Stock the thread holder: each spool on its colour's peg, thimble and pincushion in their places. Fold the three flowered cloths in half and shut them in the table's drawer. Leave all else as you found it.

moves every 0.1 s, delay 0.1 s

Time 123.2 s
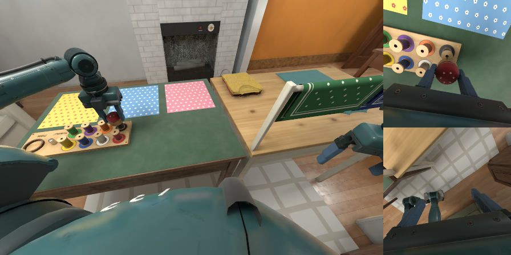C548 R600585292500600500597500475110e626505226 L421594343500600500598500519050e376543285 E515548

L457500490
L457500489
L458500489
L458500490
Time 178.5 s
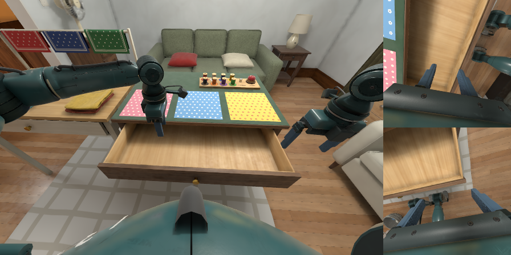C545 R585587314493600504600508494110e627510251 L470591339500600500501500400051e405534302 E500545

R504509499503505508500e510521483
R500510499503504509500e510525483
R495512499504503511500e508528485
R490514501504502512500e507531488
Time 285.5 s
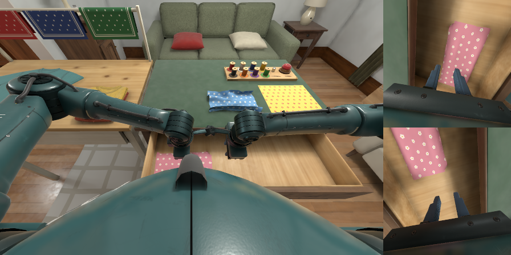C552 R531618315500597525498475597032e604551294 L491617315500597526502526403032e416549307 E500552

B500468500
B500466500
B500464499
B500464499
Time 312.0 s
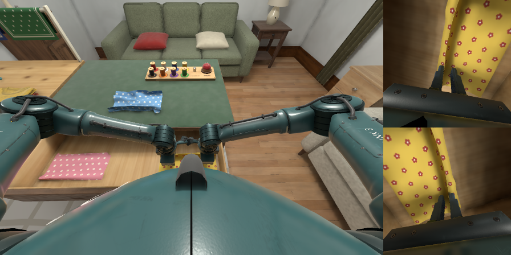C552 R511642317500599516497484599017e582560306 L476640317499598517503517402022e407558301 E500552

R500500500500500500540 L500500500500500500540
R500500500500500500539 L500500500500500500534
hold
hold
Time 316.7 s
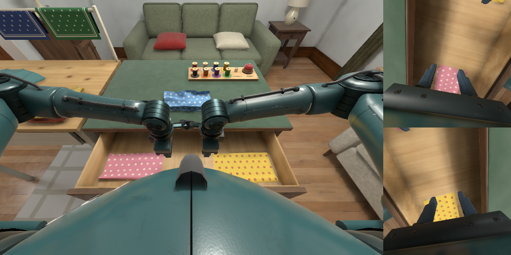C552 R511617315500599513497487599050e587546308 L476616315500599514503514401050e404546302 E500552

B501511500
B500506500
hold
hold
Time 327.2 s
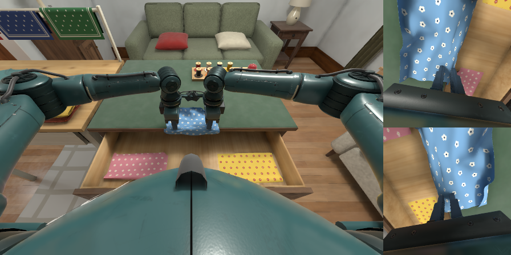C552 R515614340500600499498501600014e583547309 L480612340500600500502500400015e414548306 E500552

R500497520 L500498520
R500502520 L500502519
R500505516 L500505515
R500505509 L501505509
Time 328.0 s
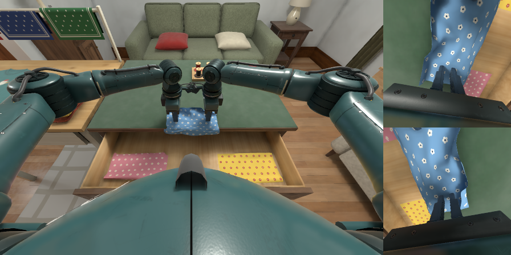C552 R514614350500600499498501600014e577547310 L480613350500600500502499400015e419548308 E500552

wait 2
R501501500
R501503500 L500503500
R500505500 L500505500
R500505500 L500505500
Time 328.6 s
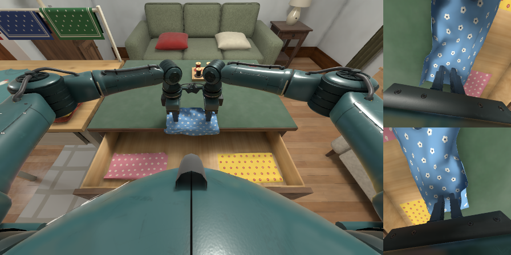C552 R514615350500600499498501600014e577548310 L480613350500600500502500400015e419549308 E500552

L500504499
R500504497 L500504497
R500504494 L500504494
R500503490 L500503489
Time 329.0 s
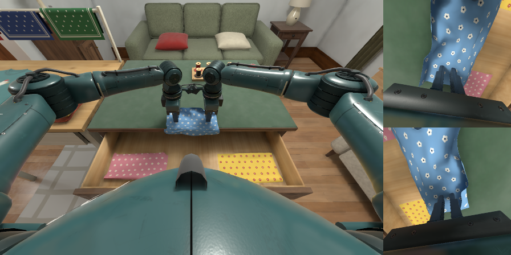C552 R514615350500600500498500600014e578548310 L480614350501600500503500400015e419549308 E500552

R500503486 L500503486
R500503483 L500503483
R500503481 L499503482
R500503482 L499503483
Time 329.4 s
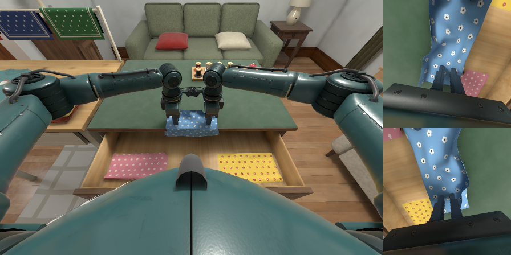C552 R514615346500600500498500600014e580548309 L480614345501600501502501400015e416549307 E500552

R500503484 L499503484
R500504488 L500503487
R501503491 L500503491
hold
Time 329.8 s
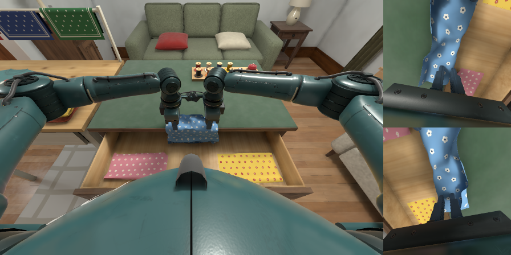C552 R514615340500600500498500600014e583548308 L480614339501600501502501400015e414549306 E500552

hold
R500503498
hold
hold
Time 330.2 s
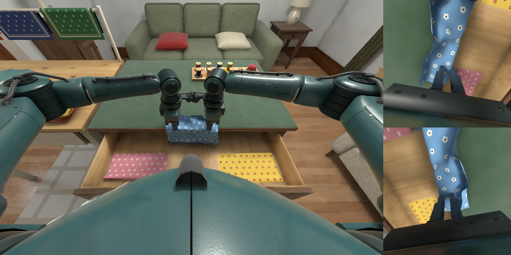C552 R515615339500600500498500600014e583548308 L481614339501600501502501400015e413549306 E500552

hold
hold
hold
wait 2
R500503500 L499503501
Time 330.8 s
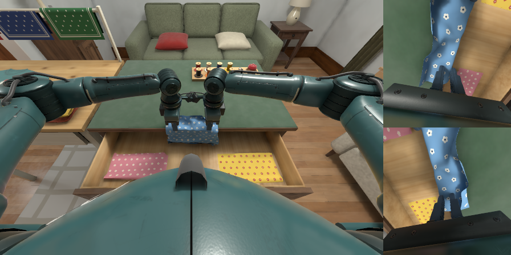C552 R515615339500600500498500600014e583548308 L481614339501600501502501400015e413550306 E500552

R500503504 L499503504
R500503508 L499503508
R500503513 L500503513
R500503516 L500503516
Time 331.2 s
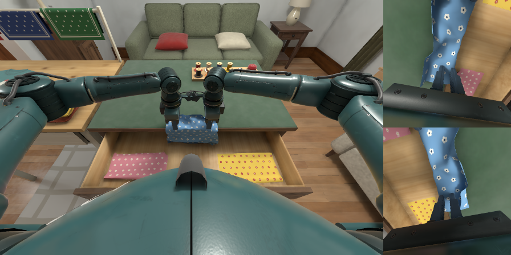C552 R514615341500600499498501600013e582549309 L480614341501600500502500400015e414550307 E500552

R501503517 L499503517
R501503518 L499503518
R500503519 L499503518
R500503519 L499503518
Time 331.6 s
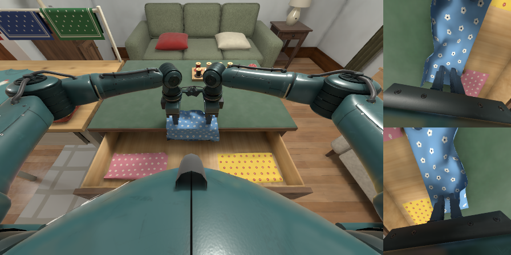C552 R514615348500600499498501600013e579549310 L480614348501600500502500400015e417550308 E500552

R500502518 L499503518
R500503518 L500503519
R500503518 L499503519
R500502519 L499503518
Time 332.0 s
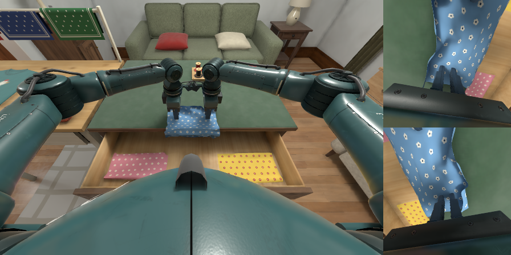C552 R514615355500600499498501600013e575549311 L480614356501600500502500400015e422550309 E500552

R500503519 L499503518
R500503518 L500503518
R500502516501501501500 L499503516
R500502514 L499503514
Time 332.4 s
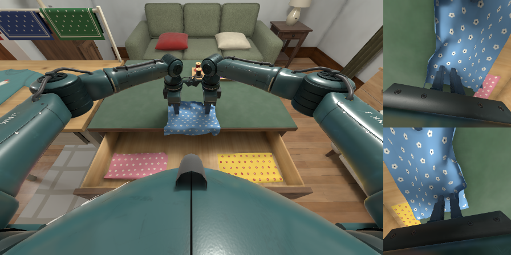C552 R514615363500600499498501600013e569549312 L480614363501600499502499400015e427550310 E500552

R500502512 L499503512
R500503509 L500503508
R500503506 L499503506
R500503504
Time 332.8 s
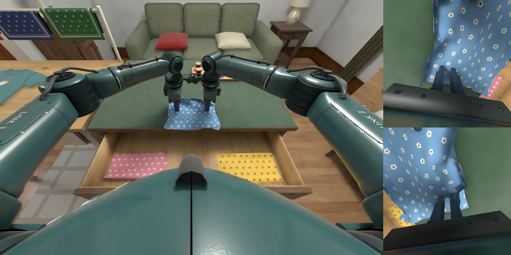C552 R514615366500600499498501600013e566549313 L480614366501600499502499400015e431550311 E500552

hold
hold
hold
hold
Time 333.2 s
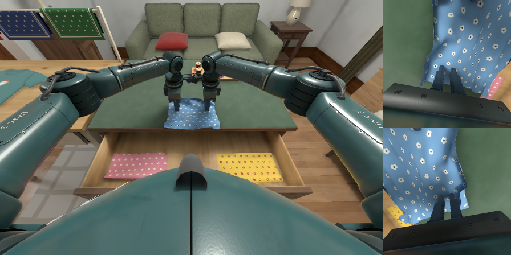C552 R514615367500600499498501600013e565549313 L480614367501600500502500400015e431550311 E500552

hold
hold
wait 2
R500503502 L500503502
R500503504 L500504504
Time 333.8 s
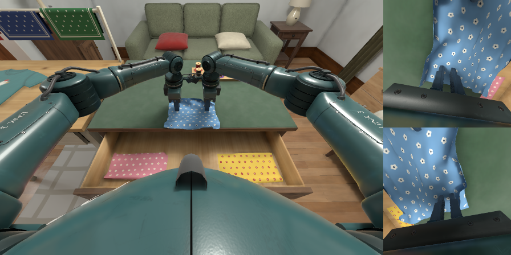C552 R514615367500600500498500600013e565549313 L480614367501600500502500400015e431550311 E500552

R500503508 L499503507
R500503511 L499503510
R500503512 L499503513
R500503513 L500503514
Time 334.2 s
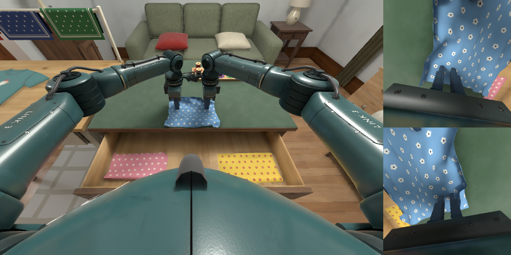C552 R514615370500600499498501600013e562549313 L480614370501600500502500400015e434550311 E500552

R500503513 L500503512
R500503511 L500503510
R500503508 L499503507
L499503504
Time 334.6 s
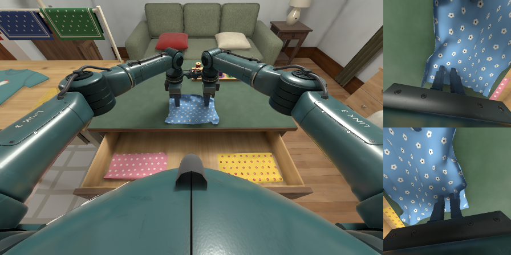C552 R514615375500600499498501600013e556549313 L480614375501600499502499400015e441550312 E500552

hold
hold
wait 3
R500499501 L499500501
R500495501500500500507 L499496501500500501506
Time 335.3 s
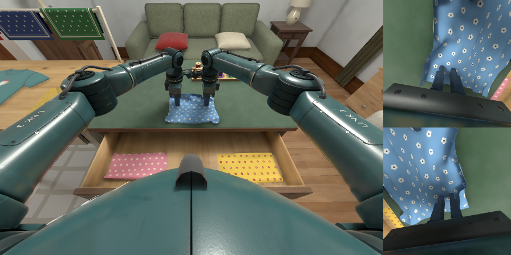C552 R514615375500600499498501600013e555549313 L480614375501600500502500400015e442549312 E500552

R500487501500499500500 L500488500
R500481500500498500514 L501481498501499500516
R499482500501496500500 L501481495503496499500
R498485500501493500512 L502485493504493499525
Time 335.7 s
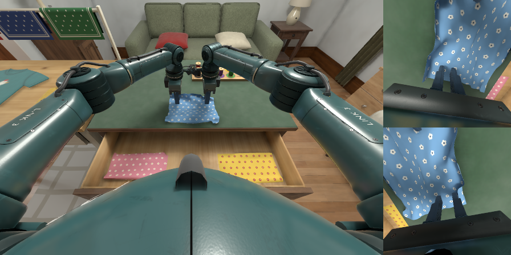C552 R514610375500600499497501600029e556547313 L480609375500600500503500400016e440547312 E500552

R498490500501490500500 L502491491504490499500
R497494501502487500512 L504495488505488499517
R497497502502486500500 L504498486506486498500
R497499501502485500512 L504499486507486498511
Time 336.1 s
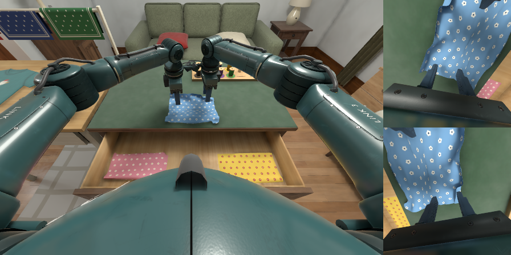C552 R513606375500600502482499598050e557545314 L481604371501600507517507402049e431546311 E500552

R496499501503485499500 L504500487507486498500e485498498
R496499501503485499512 L504500487506486498511
R496499501502485499500 L504499488506486498500
R495500500502486499512 L505499489506486497511
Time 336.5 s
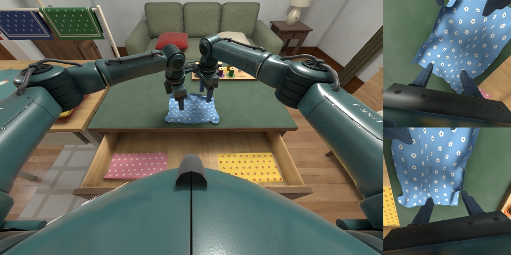C552 R511605376500600505460495592071e558544314 L483604365500598518538517409069e423545310 E500552

R494500500502486499500e499497500 L505500489506486496500
R495501500502485499510e499496501 L506500489507487496510
R494500500502485499500 L506500490507487496500
R494500500502485499507 L505500491506486496507
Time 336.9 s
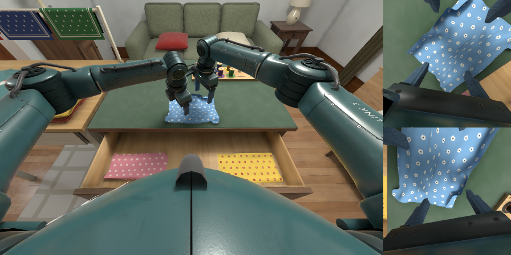C552 R509605376500600508441494580091e557543314 L485603360501596529557523421089e420546309 E500552

R494500500502485499500 L505500491505486496500
R493501500501485499507 L506500492504486496507
R493501500500485499500 L507500493502486495500
R493500500500485498504 L507500494501486494507
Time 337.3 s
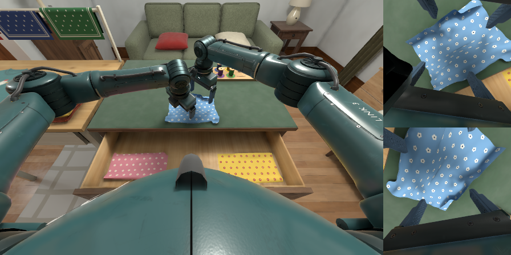C552 R507605376500599510426493567102e557543314 L487603357499593536572525435100e419548308 E500552

R494500500500486498500 L507500495501486494500
R493500500501485499500 L508500495500486494500
R493500500501485499500 L507500496500486494500e505502501
R494500500500485498500 L507500497500485495500
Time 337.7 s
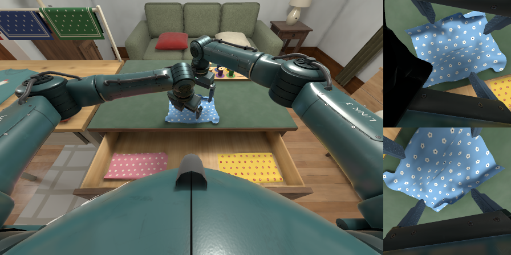C552 R503605376500599510411495545109e554544314 L491603354500593538588518455110e421551308 E500552

R494500500500486498500 L507500499500485494500
R493500500500486499500 L507500500500486494500
R493500501500485499500 L506500501500486494500
R493500500500485498500 L507501501500486494500
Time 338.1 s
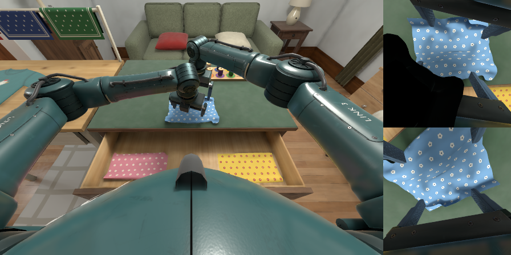C552 R500605376500599510403497524109e551544314 L494603353499593537597510476110e423552309 E500552

R494501500500487498500 L506501501500487495500
R495503500501488499500 L506503501500488496500
R497507500501491499500 L505507501500491496500
R498511500500495499500 L503510501500494497500
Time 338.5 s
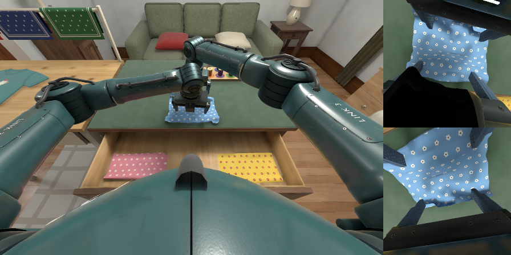C552 R498605376500599510400499503109e548544313 L497604354499593537600503497110e427555309 E500552

R498512500500498500500 L501511501
R500512500 L500512500
R501509501 L500509500
R500505501500500500500 L500506500
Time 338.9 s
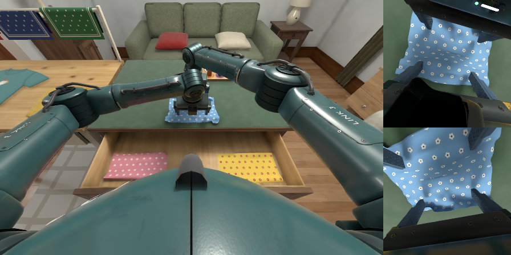C552 R497610376500599511400500498109e546547313 L498609354499593537600500502110e428558308 E500552

R500502500
hold
L500500500
hold
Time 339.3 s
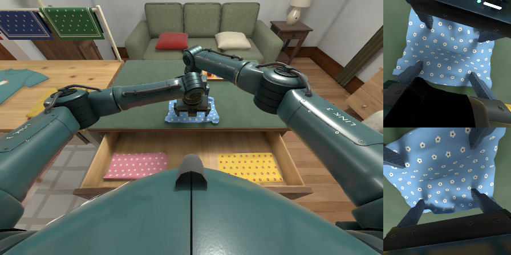C552 R497612376500599511400500498109e546547313 L498610354499593537600500502110e428559308 E500552

R500501500
R500506500
R499511501
R500513501
R500512501
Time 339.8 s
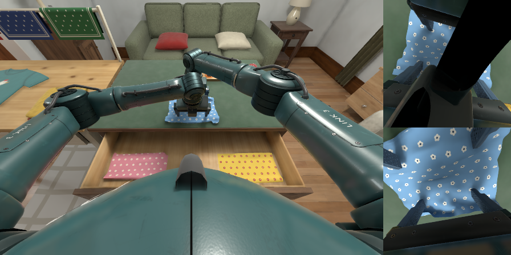C552 R497615376500599510400500498109e545549312 L497610354499593537600500502110e428559308 E500552

R500512501
hold
hold
hold
L500501501
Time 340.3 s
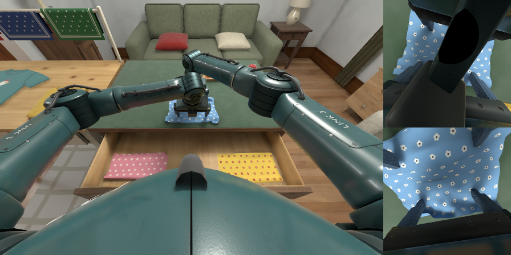C552 R497615377501599510400501498109e543549312 L497610355499593537600500502110e428559308 E500552

hold
L500502501
R500511500 L500507501
R500509500 L500512501
L500513501
R500508500 L500511501
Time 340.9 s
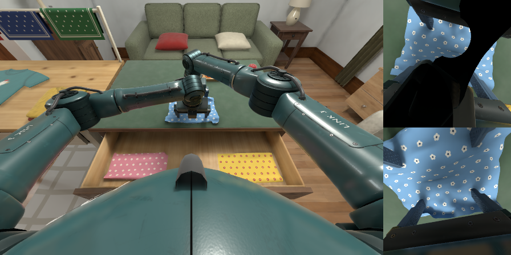C552 R497615376501599511400501498109e543549312 L497612354499593537600500502110e428560308 E500552

L500513501
L499512501
L499510501
R500509500 L499509501
L500508499
L500508498
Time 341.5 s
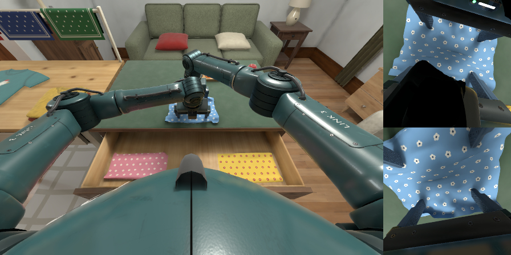C552 R497615377501599511400501498109e544549313 L498613355500592538600500502110e428560308 E500552

L500508496
R500508500 L500508493
L500508491
L499509490
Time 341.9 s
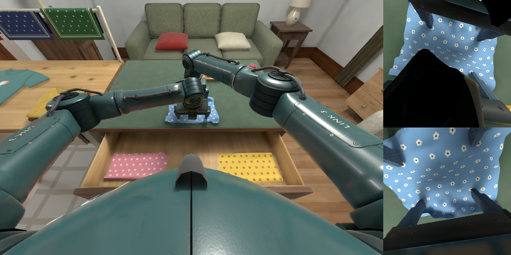C552 R497615376501599511400501498109e543549312 L498613354500592539600500502110e427561308 E500552

L499509490
L499509490
L499509490
L499509489
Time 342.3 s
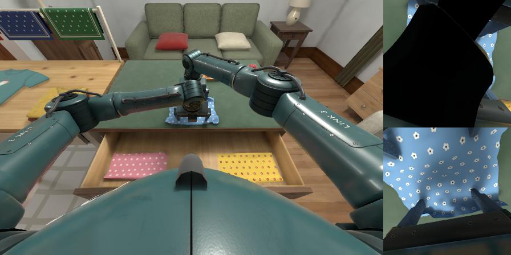C552 R497615376501599511400501498109e543549312 L498613351500592539600500502110e426561307 E500552

L500509489
L500509489
L500509490
L499509492
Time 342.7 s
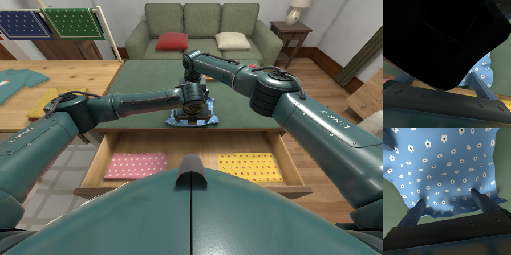C552 R497615376501599511400501498109e543549312 L498613348500592539600500502110e426562307 E500552

L499509494
hold
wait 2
R500504500 L499506496
R500500500 L499501496498500500497
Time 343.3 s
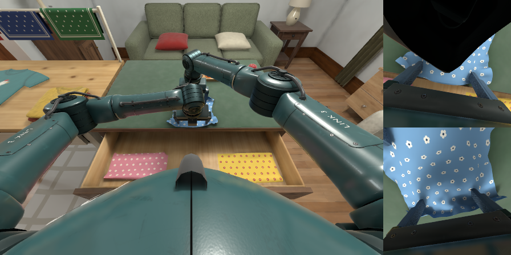C552 R497615376501599511400501498109e543549312 L498613347500592539600500502110e425562307 E500552

R500491500 L499492497
R501481500500500501497 L499482499499500501497
R502477500500502501500 L499478499499503501500
R503480500499505501500 L497480499498506502500
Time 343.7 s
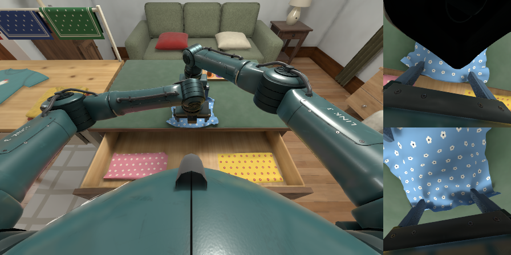C552 R497610376500599511400500499106e546547313 L497608345499593538600500501104e425560307 E500552

R505486500499509501500 L494486500497508503500
R506492500499512501495 L493493499497511504497
R508496500499514501500 L492498499497513505500
R509498500499515501497 L491500499496514505500
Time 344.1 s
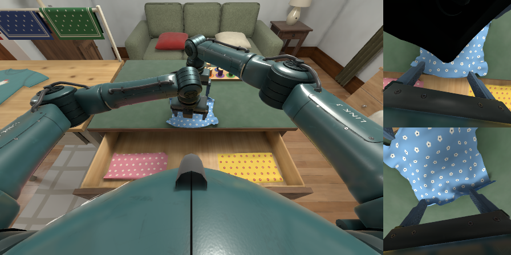C552 R500604376500600509401499514101e548544313 L495602345500594534599505486101e423556307 E500552

R510500500499515502500 L491500499496514505500
R509500500499515502500 L491500500496514505495e493491500
R509500499498515501500 L491500501496515505500
R509500497498515501495 L491500502496515504497
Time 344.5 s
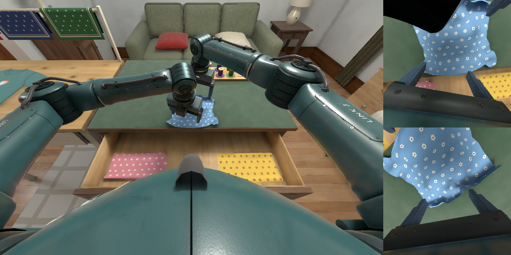C552 R503604376499600508406497534098e552545314 L491602344500596529594510467096e420553307 E500552

R509501496499516501500 L491501503496515504500
R510500497499516501497e511497501 L491501503496515504500
R509500496499515501500 L491501503496514503500
R509500496499515501500 L490501504496514503495
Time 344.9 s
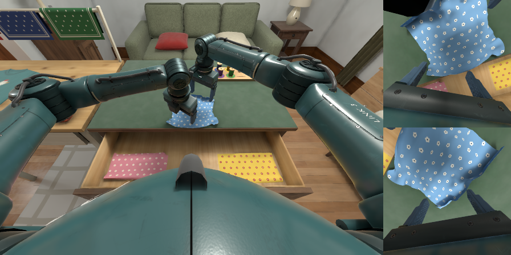C552 R508604375500600506418496558090e556544314 L487602345500597522581513443093e417551307 E500552

R508501495498515501500 L491500505497515503500
R509500495498515501495 L492500506497515503500
R508500493499515500500 L492500507496515503500
R508501493499515500500 L493500507496515503495
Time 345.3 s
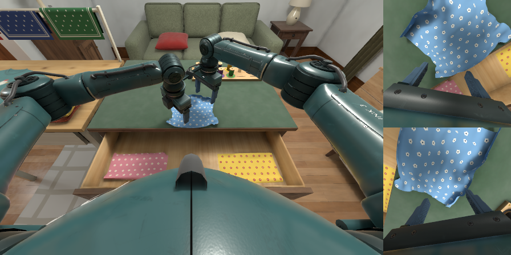C552 R512604373500600505434496575085e561545313 L483602348500599517566513426088e415550307 E500552

R507501492498515501500 L493500507497515502500
R507500492498515501495 L493501507496515502497
R507500492499515500500 L493501509496515502500
R507501491499515500497 L494500509497515502500
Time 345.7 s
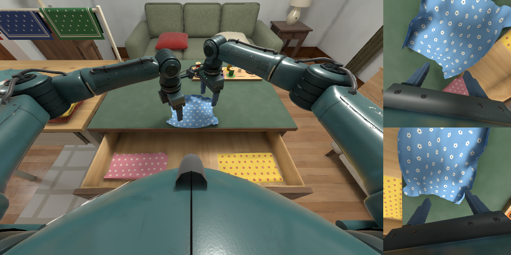C552 R515604369500600503453497588080e567545313 L480603351500599511546510412080e415549307 E500552

R505501490498516501500 L494500509497515501500
R505500490498515500500 L495500509496515501495
R505500490498515500500 L496500511496515501500
R504500490499515500500e510498498 L496500511496515501500e507494503
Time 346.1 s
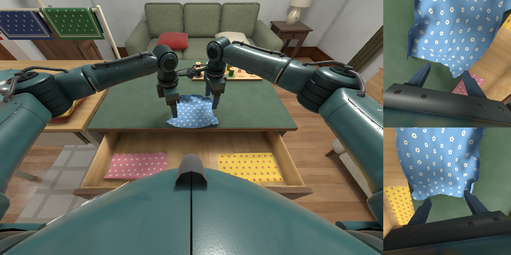C552 R518604365500600501475499597077e572546312 L477603355500600505525505403075e417548307 E500552

R503500490499514500500 L496500510497514501500
R503500492499511500497 L496500508498512500500
R502500494499508500500 L498500505498508500500
R502500496499505500500 L499500503499505500500
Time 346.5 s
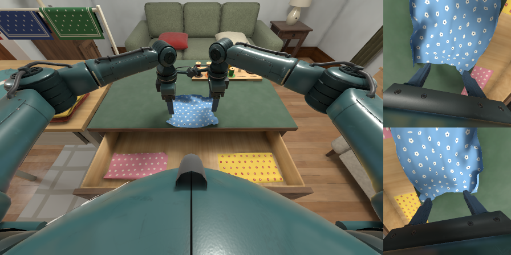C552 R519604361500600500495500600074e575546311 L476602359501600501505501400075e419546309 E500552

L499500502
L499500501
hold
hold
hold
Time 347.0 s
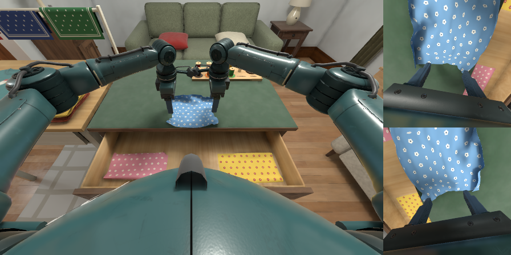C552 R519603361500600499498501600074e576546311 L475602360501600500502500400075e420546309 E500552

hold
R500502500 L500502500
R500504501 L500504501
R500508501 L500507502500500501500
R500512501 L501511502
R500515501500501500500 L501514502
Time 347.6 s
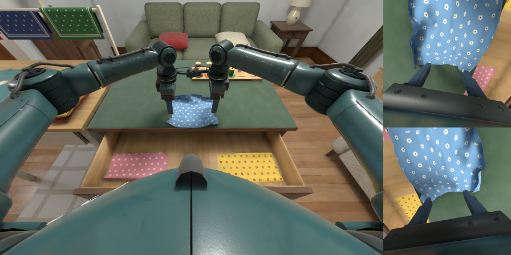C552 R519605361500600499498501600074e576547311 L475604360500600500502500400075e421547309 E500552

R500516502 L501515502
R500515502 L500513503
R499514501 L500511502
R499509501 L500508501
